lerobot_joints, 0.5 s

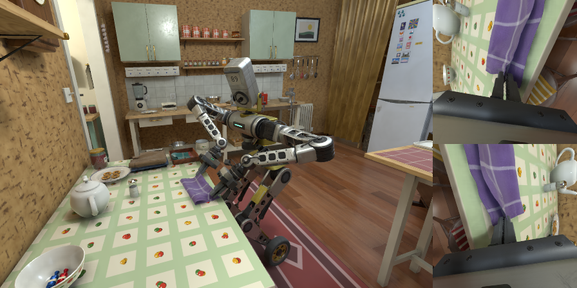R joints 118 -9 -125 117 -127 70 54, 410 54 776, 75 8 -66, 66 -8 74, 2. L joints 106 86 -125 133 42 -36 -32, 435 272 777, 71 -26 -66, -66 8 -74, 7. Torso joints 237. Base. Camera 796 983 1268, -45 -84 -31, -87 48 -4
{"right_j1.pos": 118.4, "right_j2.pos": -9.3, "right_j3.pos": -125.4, "right_j4.pos": 117.3, "right_j5.pos": -127.4, "right_j6.pos": 70.3, "right_j7.pos": 54.1, "right_grip.pos": 2, "left_j1.pos": 105.9, "left_j2.pos": 86.5, "left_j3.pos": -124.5, "left_j4.pos": 132.9, "left_j5.pos": 41.7, "left_j6.pos": -36.1, "left_j7.pos": -31.8, "left_grip.pos": 6, "t1.pos": 237.0, "forward.pos": 0.0, "left.pos": 0.0, "turn_left.pos": 0.0}

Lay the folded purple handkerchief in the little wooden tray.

{"right_j1.pos": 118.4, "right_j2.pos": -7.9, "right_j3.pos": -124.6, "right_j4.pos": 117.8, "right_j5.pos": -127.6, "right_j6.pos": 70.5, "right_j7.pos": 52.5, "right_grip.pos": 18, "left_j1.pos": 106.5, "left_j2.pos": 86.2, "left_j3.pos": -123.9, "left_j4.pos": 133.1, "left_j5.pos": 42.8, "left_j6.pos": -37.1, "left_j7.pos": -31.9, "left_grip.pos": 18, "t1.pos": 237.0, "forward.pos": 0.0, "left.pos": -0.1, "turn_left.pos": 0.0}
